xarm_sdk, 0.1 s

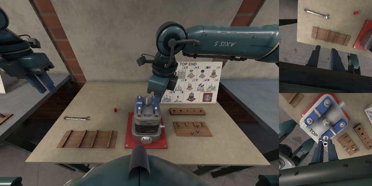R 360 -69 271, 1 0 -100, 88 -48 0, 12. L 374 332 316, -1 0 -100, 0 -100 0, 29. Base. Head 0 41. Camera 113 0 527, 75 0 -66, 0 -100 0
right.set_servo_cartesian([359.9, -68.9, 271.3, 179.9, -0.4, 61.5])
right.set_gripper_position(94)
left.set_servo_cartesian([374.4, 331.5, 316.4, 179.8, 0.5, 0.2])
left.set_gripper_position(222)
base.move(0.0, 0.0, 0.0)
head.move(-0.1, 41.2)

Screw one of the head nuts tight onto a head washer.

right.set_servo_cartesian([359.9, -69.0, 260.1, 179.9, -0.4, 61.5])
right.set_gripper_position(0)
left.set_servo_cartesian([374.3, 331.3, 316.4, 179.8, 0.5, 0.2])
